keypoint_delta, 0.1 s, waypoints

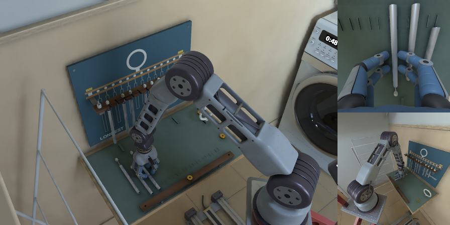R -104 1151 793, 0 100 0, -83 0 -56, 18, tips 19 -17 146, 18 16 146, -18 17 146, -18 -17 146. Base. Camera 1165, -1 71 70, 100 1 0

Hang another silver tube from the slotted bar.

R500503500496500497504500503t500503499i500495498m500494498r500506498 B500500500
